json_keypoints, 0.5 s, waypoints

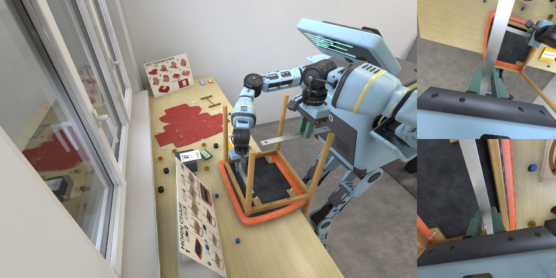R 521 -65 107, 0 -1 -100, 100 -4 0, 21. L 388 165 465, 0 0 -100, 0 -100 0, 21. Base. Camera 837 680 945, -17 -77 -62, -96 26 -6
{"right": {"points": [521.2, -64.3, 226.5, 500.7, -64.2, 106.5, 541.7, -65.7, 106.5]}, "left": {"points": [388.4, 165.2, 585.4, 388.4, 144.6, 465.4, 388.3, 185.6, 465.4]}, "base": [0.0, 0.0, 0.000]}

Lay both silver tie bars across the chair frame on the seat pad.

{"right": {"points": [504.4, -50.0, 215.9, 494.4, -50.4, 95.9, 514.4, -50.9, 95.9]}, "left": {"points": [388.2, 165.1, 585.7, 388.3, 155.0, 465.7, 388.2, 175.1, 465.7]}, "base": [0.0, -0.1, 0.000]}
